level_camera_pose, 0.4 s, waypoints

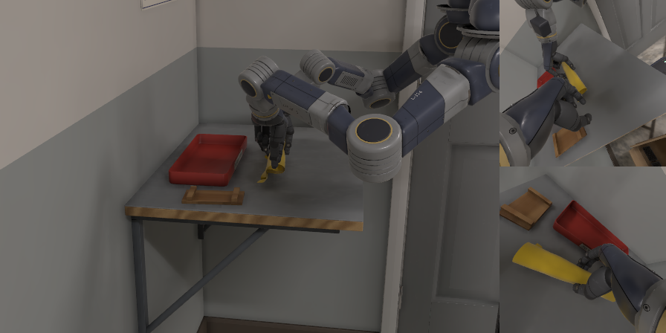R 68 501 1582, 8 100 -1, -98 8 19, 28, tips 14 21 125, 26 64 126, 8 65 126, -9 41 57, -21 41 52. L 60 460 1379, 0 100 0, -22 0 -98, 12, tips 15 -28 124, 15 -66 126, 6 -43 74, -10 -40 66, -21 -39 60. Base. Camera 1417, 0 33 95, 100 0 0
R517625645508600499402508519028t500500500i500500500m500500500r500500500l500500500 L515615595500600500478500402012t500500500i500500500m500500500r500500500l500500500 B500500500

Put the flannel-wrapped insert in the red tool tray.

R505625659510599498402511514014t505538487i496480493m498482492l500501500 Li499500500r500499499 B500501500
